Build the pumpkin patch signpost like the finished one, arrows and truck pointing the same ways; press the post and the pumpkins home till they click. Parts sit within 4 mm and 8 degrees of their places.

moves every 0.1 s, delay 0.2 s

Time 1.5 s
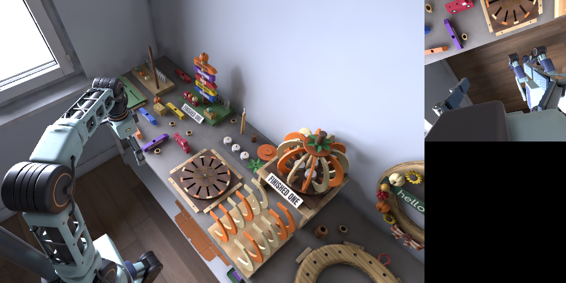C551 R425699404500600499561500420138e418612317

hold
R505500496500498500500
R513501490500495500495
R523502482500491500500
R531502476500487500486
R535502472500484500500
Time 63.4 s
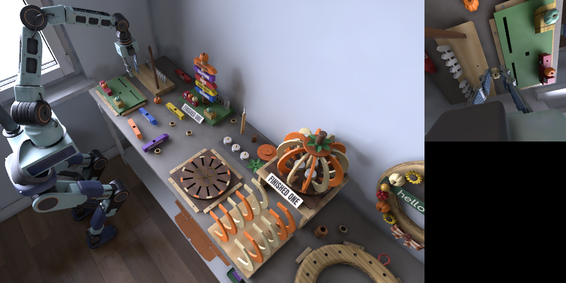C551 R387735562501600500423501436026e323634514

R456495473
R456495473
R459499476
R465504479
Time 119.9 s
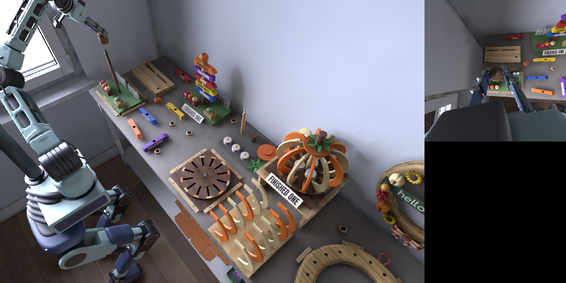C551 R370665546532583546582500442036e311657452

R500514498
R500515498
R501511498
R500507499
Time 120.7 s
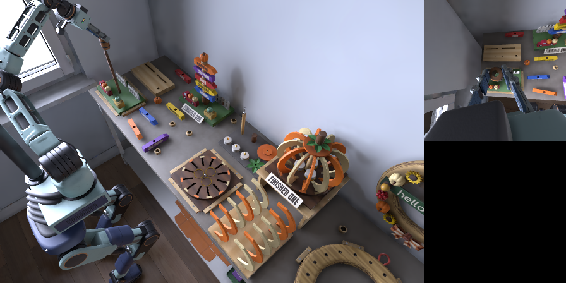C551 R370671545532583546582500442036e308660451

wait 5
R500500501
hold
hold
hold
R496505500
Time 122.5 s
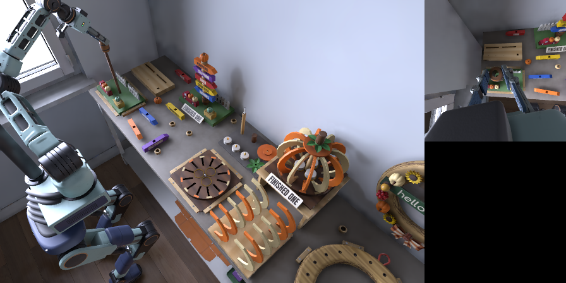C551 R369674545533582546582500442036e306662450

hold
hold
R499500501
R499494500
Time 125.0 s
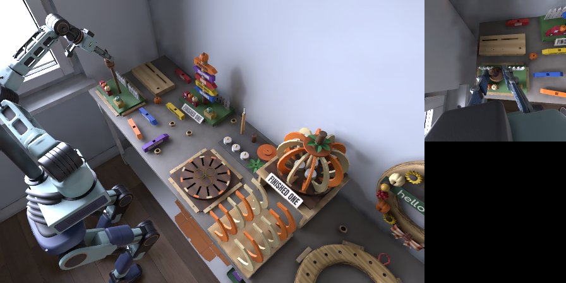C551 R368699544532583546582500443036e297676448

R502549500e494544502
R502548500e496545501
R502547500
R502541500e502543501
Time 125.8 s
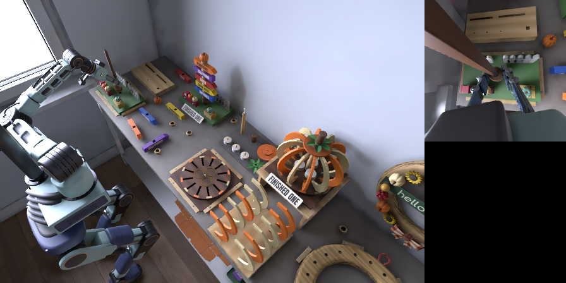C551 R368737544532583546582500443036e294710448

hold
hold
hold
R500501501500500500500
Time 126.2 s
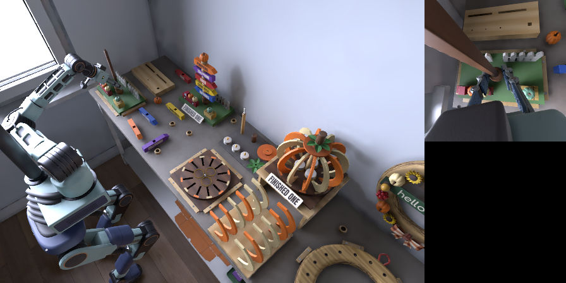C551 R368740544532582547582500443036e294714448

hold
hold
hold
R500500500
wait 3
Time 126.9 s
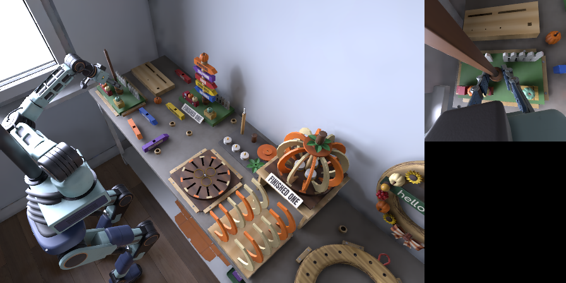C551 R368740544532582547582500443036e294714448

R500500500500500500511
hold
hold
hold
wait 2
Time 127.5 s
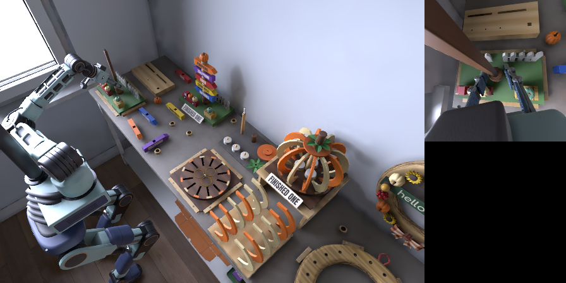C551 R368740544533582547582500443047e294714448

R497495496499500500500e501505500
R495488490499501501500e502509500
R494482482498506503500e501504500
R495480477497511504496e499495500
R498483477496515505500e498488501
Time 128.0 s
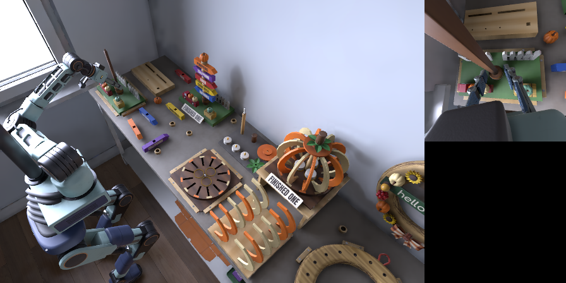C551 R367738542532583546582500442047e294716448

R501488478496517505492e499487502
R504491480496517505500
R505493482497517504500e499483502
R508495482497518504500e501484504
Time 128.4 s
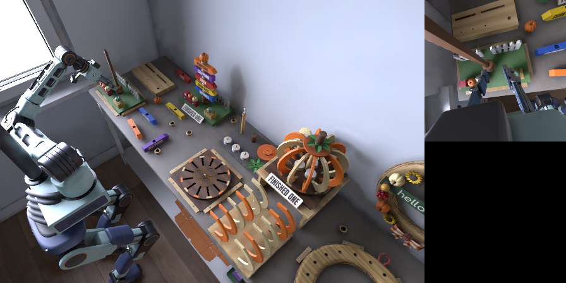C551 R366731532535587535568502426039e294712448

R509497484498518504496
R513498485499518504500e503487505
R513499485499517503500e502483504
R515500486499518502500
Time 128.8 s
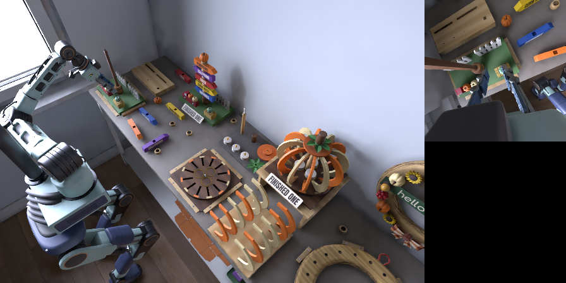C551 R369728524537590522545503411035e294706450

R516501487500518502500
R518501487500518502500
R518502487500518502500
R519503488500518501500
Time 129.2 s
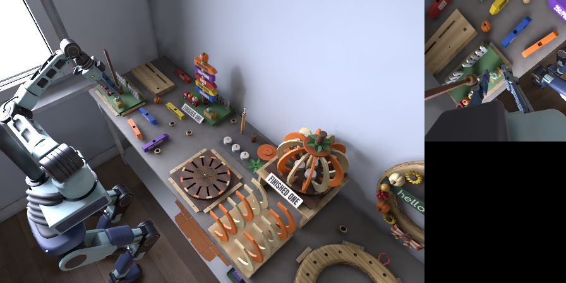C551 R376728518538592512520505402035e296702452

R519503488500518500500e509496509
R519504490500518500500e508492509
R520506490500518500500
R520507491500518500500
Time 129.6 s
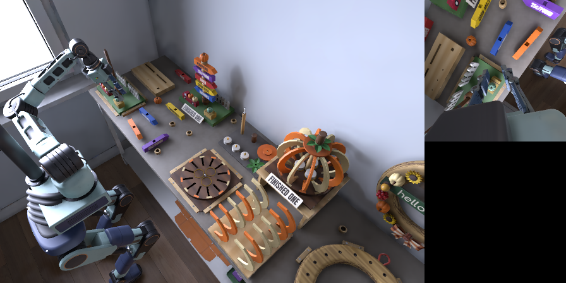C551 R384729513538592502492505400035e300700456

R519507491500518500500
R520509492500518500500
R521511494499518500500e517499514
R521513496498517500500
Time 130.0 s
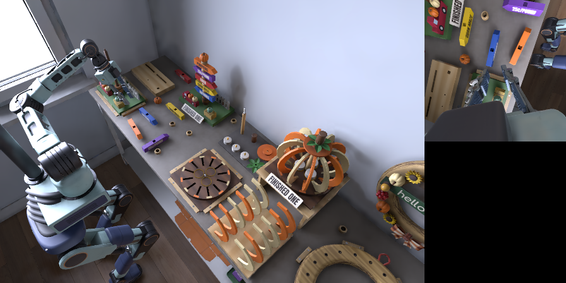C551 R393732508537592492465506407035e306699461

R520515497498517500500
R520519500498516501500e523500516
R518520503497514501500
R513516504498511501500
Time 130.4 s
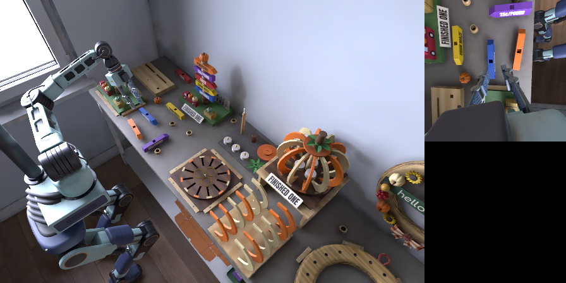C551 R402738506533592480440504420035e315700468

R509512504498507501500
R505506502499503501500
R502502501500501500500
R499500500
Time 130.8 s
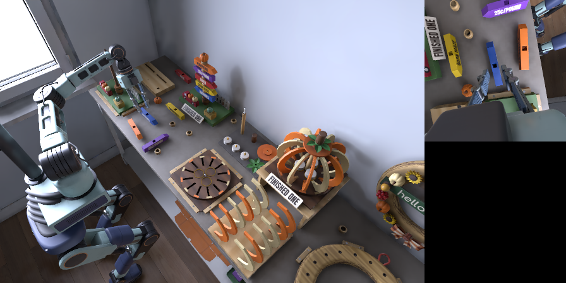C551 R408745508527592471427500431035e324701473

hold
hold
hold
hold
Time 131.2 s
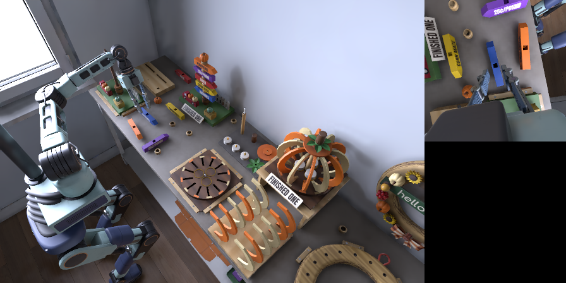C551 R409746508527592470427499432035e325701474

hold
R501500500
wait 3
R500505498
R500512496e493495497
R500516497
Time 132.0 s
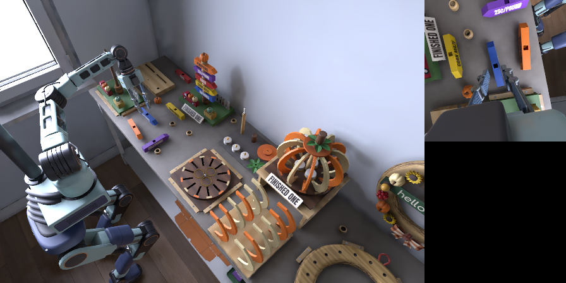C551 R409746508527592470427499432035e325701474

R500516498500501499500
R501515499
R500511499
R500506499
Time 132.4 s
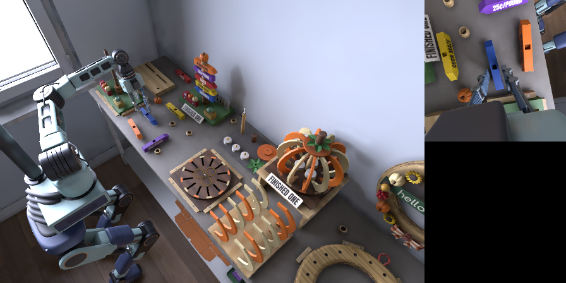C551 R409752507527592470426500432035e323701473

hold
hold
R500500500500500500474
hold
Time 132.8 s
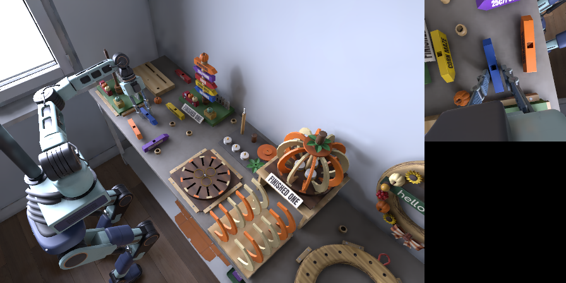C551 R409755506527591470426500432035e323702473

hold
hold
hold
hold
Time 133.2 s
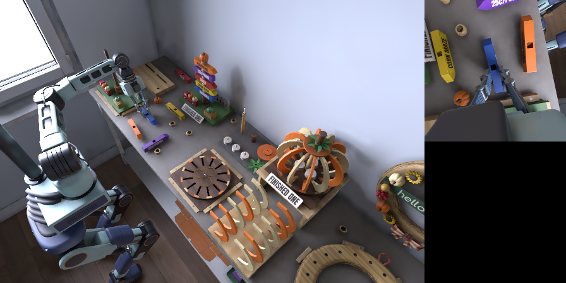C551 R409755506527591470426500432021e323702473

R500489500500499501500
R500478501500497501500
R499471505500492504500e503482501
R497472508499487506500e507480503
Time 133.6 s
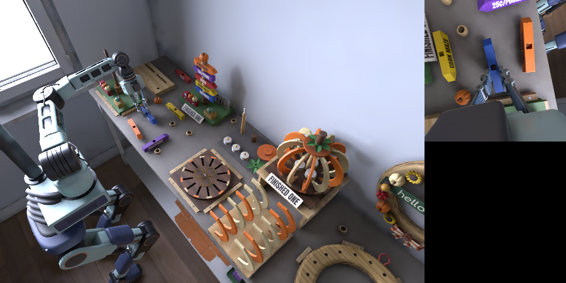C551 R409752506527592471427500431021e323701473

R497476510499485507500e505479501
R496481510500484508500e507480502
R496484511500483508500e505482500
R496485510500483507500
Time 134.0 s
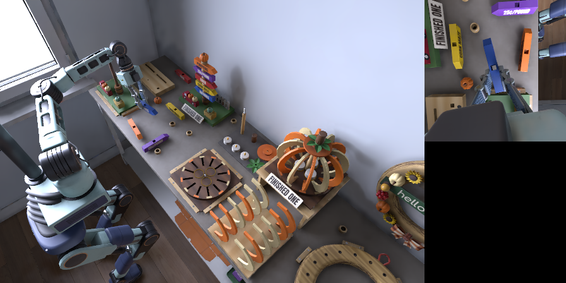C551 R408741510524594475442493419021e325692473

R496484511500482507500
R496484511500483507500
R497485510501483506500
R497485510501483506500
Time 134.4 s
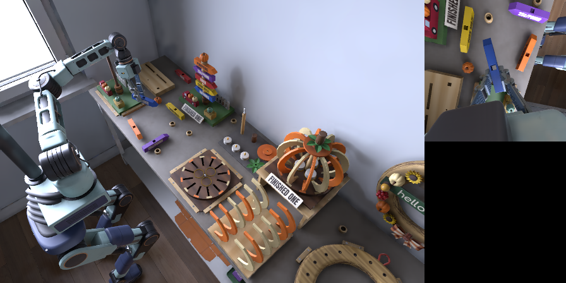C551 R406734515519596480467487407021e327684473

R496484510501482506500e507485499
R496485511501483506500e507487499
R496484511502483506500e507486498
R496484510502482506500
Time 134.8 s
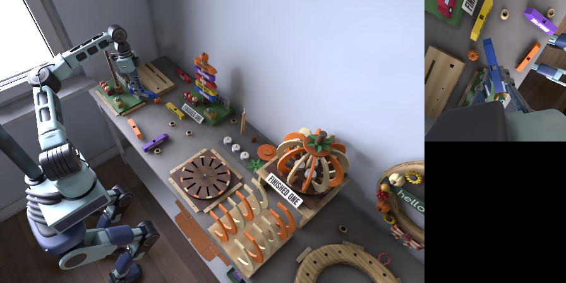C551 R405727519515598485494486401021e330676473

R496485510502482505500
R496484511502482504500
R497485510502483504500
R497485510503483504500e510477494
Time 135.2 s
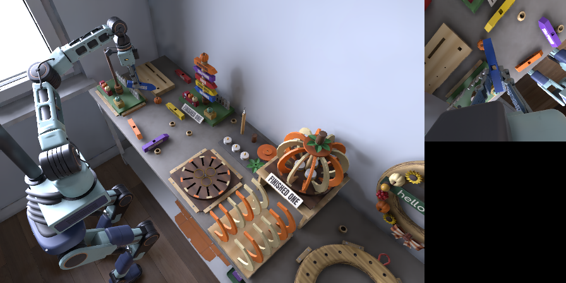C551 R403720524510599490522488403021e334669472

R496484510503482504500e510476492
R496484510503482504500e510483495
R496485510503482504500
R495485510504482504500
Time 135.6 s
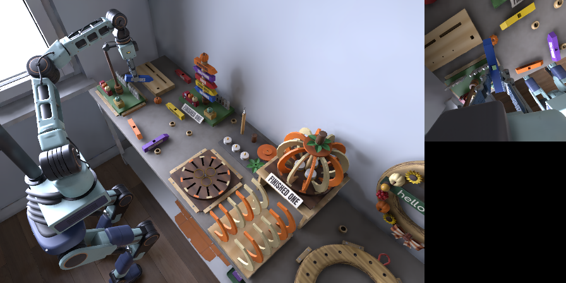C551 R401713529505600496548494413021e338661469

R495484509504482503500
R495485509504482502500
R495485509504482502500
R494485509504482503500e509493498
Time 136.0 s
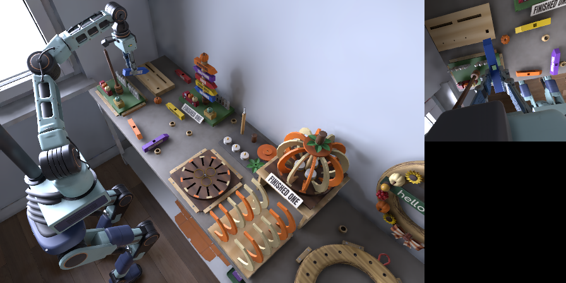C551 R399707533500600501571501429021e342655467

R494486509505483503500
R494486509505483502500
R494485508505482501500
R493486508505482501500
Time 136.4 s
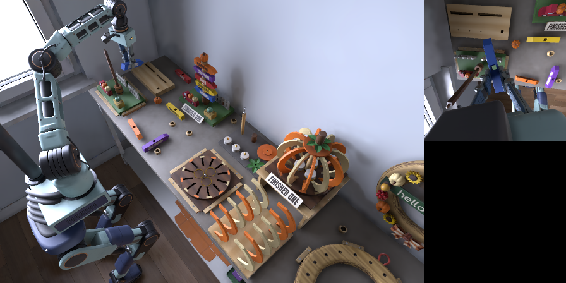C551 R396700537495600507587508451021e345651466

R492486508506482501500
R492487507506483501500e504494497
R492487507506483501500e504495497
R491487507506482500500e504494497
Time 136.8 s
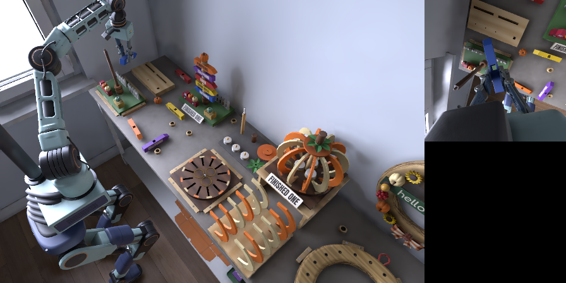C551 R393694540491599513597512478021e348647464

R490487506506482500500
R490487505506483500500
R490488505506483500500
R489489504507483500500
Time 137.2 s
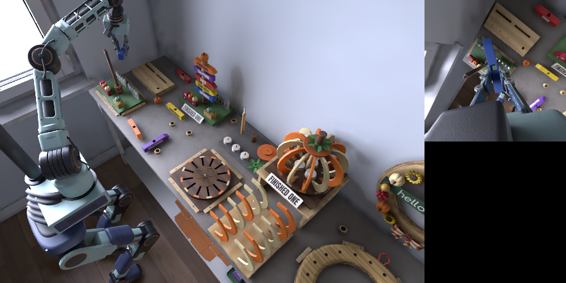C551 R389689543486597518599513506021e350645462

R488489504507483499500
R487489503507483499500
R486490503507483499500e495494493
R485490502508483499500e492494493
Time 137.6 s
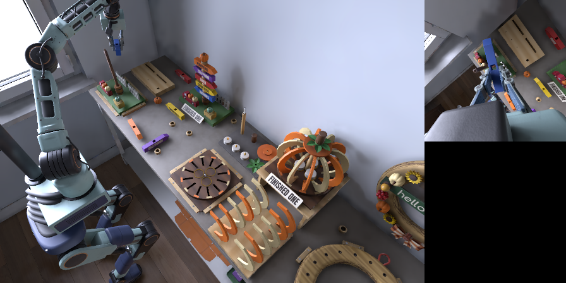C551 R384684545481595523594511533021e350641459

R485491501508484498500
R486492500507486498500
R489495500505489498500
R493496500503493499500
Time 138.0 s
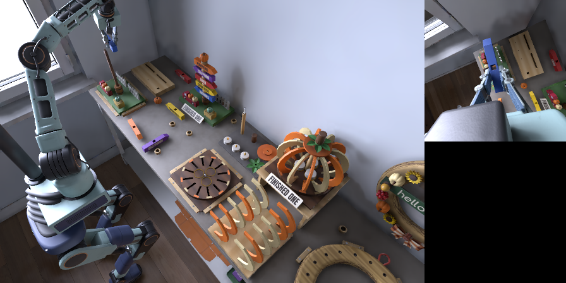C551 R377680546477593529583504556021e347638456

R496498500
R499500500500499500500
hold
hold
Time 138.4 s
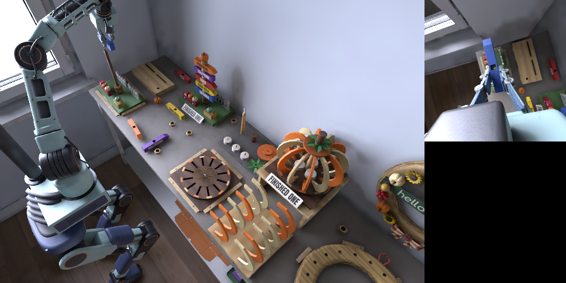C551 R375678546475592530577500563021e346636454

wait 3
R496501494
R492503489
R492506489500501499500
R495509493
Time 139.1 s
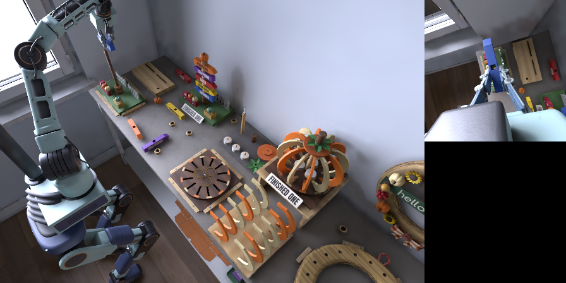C551 R374679545475592530577500564021e345635453

R497508497
R500505499499500500500
R500505500
R500505500e497503502
